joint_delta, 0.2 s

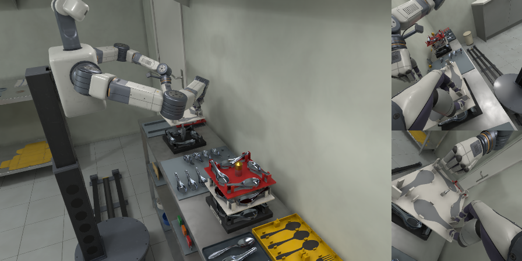R joints 69 32 -78 81 93 -53 -53, 608 -63 213, 21 1 -98, 3 100 1, 10, tips 15 29 124, 15 64 124, 7 45 63, -10 43 55, -22 42 50. L joints 83 41 -102 96 119 -53 -47, 465 86 215, -20 0 -98, 1 100 0, 11, tips 15 -27 124, 15 -62 125, 7 -45 63, -10 -43 56, -22 -42 51. Torso joints 852. Base. Camera -3 -1369 847, 36 81 -46, 90 -44 -5

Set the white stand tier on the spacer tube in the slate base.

R466488496473491527472490t503517495i502485495m500500501r500499500l500500500 L466487487473494526470489t501483495i502515495m500500500r500500500l501501501 B500500500
